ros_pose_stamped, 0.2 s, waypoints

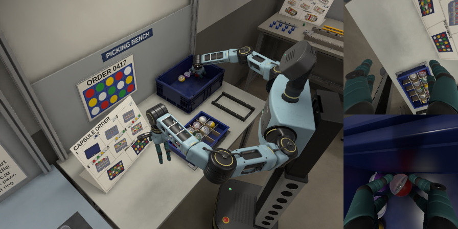R 541 -593 54, 4 -53 -85, -90 35 -26, 29, tips 19 -23 131, 19 23 131, -19 23 131, -19 -23 131. L 551 254 250, 0 0 -100, 64 -77 0, 112, tips 19 66 131, 19 -66 131, -19 -66 131, -19 66 131. Base. Camera 311 874 1160, 19 -66 -72, -96 -28 0
right_pose: {position: {x: 0.5408, y: -0.5932, z: 0.0541}, orientation: {x: 0.515, y: -0.811, z: 0.245, w: 0.129}}
right_gripper: {position: 0.0292}
right_thumb: {thumb_x: 0.0191, thumb_y: -0.0225, thumb_z: 0.1307}
right_index: {index_x: 0.0186, index_y: 0.0229, index_z: 0.1308}
right_middle: {middle_x: -0.0186, middle_y: 0.0228, middle_z: 0.1309}
right_ring: {ring_x: -0.0186, ring_y: -0.0229, ring_z: 0.1309}
left_pose: {position: {x: 0.5507, y: 0.2536, z: 0.2497}, orientation: {x: -0.941, y: -0.339, z: 0.000, w: 0.001}}
left_gripper: {position: 0.1117}
left_thumb: {thumb_x: 0.0185, thumb_y: 0.0658, thumb_z: 0.1309}
left_index: {index_x: 0.0186, index_y: -0.0660, index_z: 0.1310}
left_middle: {middle_x: -0.0186, middle_y: -0.0657, middle_z: 0.1309}
left_ring: {ring_x: -0.0186, ring_y: 0.0662, ring_z: 0.1310}
base: {forward: 0.0000, left: 0.0000, turn_left: 0.000}

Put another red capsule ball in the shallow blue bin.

right_pose: {position: {x: 0.5249, y: -0.5220, z: 0.1246}, orientation: {x: 0.580, y: -0.774, z: 0.224, w: 0.117}}
right_gripper: {position: 0.0147}
right_thumb: {thumb_x: 0.0189, thumb_y: -0.0151, thumb_z: 0.1288}
right_index: {index_x: 0.0186, index_y: 0.0091, index_z: 0.1271}
right_middle: {middle_x: -0.0186, middle_y: 0.0099, middle_z: 0.1272}
right_ring: {ring_x: -0.0186, ring_y: -0.0104, ring_z: 0.1271}
left_pose: {position: {x: 0.5504, y: 0.2540, z: 0.2497}, orientation: {x: -0.943, y: -0.332, z: -0.001, w: 0.003}}
left_index: {index_x: 0.0186, index_y: -0.0663, index_z: 0.1308}
left_middle: {middle_x: -0.0186, middle_y: -0.0655, middle_z: 0.1312}
left_ring: {ring_x: -0.0186, ring_y: 0.0664, ring_z: 0.1310}
base: {forward: -0.0002, left: -0.0003, turn_left: 0.001}
